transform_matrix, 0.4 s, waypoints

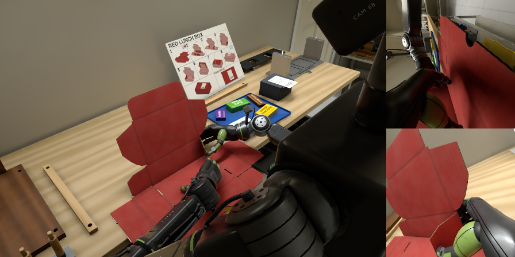R 503 -101 852, 3 93 -36, 100 -3 1, 67, tips 15 6 124, 21 91 125, 4 84 125, -13 85 122, -28 86 109. L 423 -8 817, 80 -5 -60, 4 100 -2, 96, tips 16 12 123, 21 -98 126, 4 -106 125, -13 -107 122, -28 -104 102. Base. Camera -58 435 1482, 61 -54 -58, -68 -73 -3
right matrix: 0.002 1.000 0.031 0.503 0.356 -0.030 0.934 -0.101 0.935 0.009 -0.356 0.852; gripper: 0.067; thumb: 0.015 0.006 0.124; index: 0.021 0.091 0.125; middle: 0.004 0.084 0.125; ring: -0.013 0.085 0.122; little: -0.028 0.086 0.109
left matrix: -0.605 0.044 0.795 0.423 0.008 0.999 -0.050 -0.008 -0.796 -0.024 -0.604 0.817; gripper: 0.096; thumb: 0.016 0.012 0.123; index: 0.021 -0.098 0.126; middle: 0.004 -0.106 0.125; ring: -0.013 -0.107 0.122; little: -0.028 -0.104 0.102
base: 0.000 0.000 0.000

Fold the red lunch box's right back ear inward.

right matrix: 0.003 1.000 0.030 0.504 0.377 -0.029 0.926 -0.110 0.926 0.008 -0.377 0.851; gripper: 0.030; thumb: 0.016 0.030 0.122; index: 0.021 0.075 0.125; middle: 0.004 0.078 0.124; ring: -0.012 0.085 0.122; little: -0.028 0.087 0.109
left matrix: -0.619 0.047 0.784 0.421 0.042 0.999 -0.027 -0.006 -0.784 0.016 -0.620 0.806; thumb: 0.016 0.011 0.123; index: 0.033 -0.099 0.125
